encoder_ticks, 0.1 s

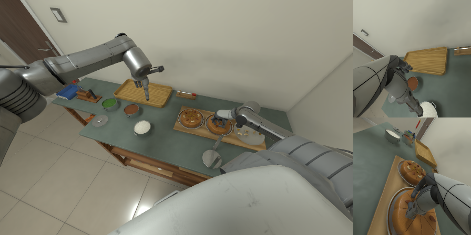R joints -25 57 4 123 59 -52 -10, 398 -482 865, -1 0 -100, 90 43 -1, 5, tips 17 36 122, 18 66 124, 7 47 79, -11 43 71. L joints 90 20 -71 76 -125 81 -105, 663 -121 1090, 0 0 -100, -100 0 0, 104, tips 9 10 133, 25 -112 135, 7 -113 135, -11 -113 131. Torso joints 811. Base. Camera 122 -38 1503, 56 -29 -78, -46 -89 0
1762,2692,2095,3450,2723,1456,1936,5,17,36,122,18,66,124,7,47,79,-11,43,71,3069,2276,1237,2912,621,2973,858,104,9,10,133,25,-112,135,7,-113,135,-11,-113,131,811,0,0,2048

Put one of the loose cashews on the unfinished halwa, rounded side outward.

1753,2688,2108,3455,2712,1452,1958,6,17,34,122,18,68,124,6,46,79,-11,43,71,3070,2277,1237,2913,621,2973,859,104,9,10,133,25,-112,135,7,-113,135,-11,-113,131,811,0,0,2048
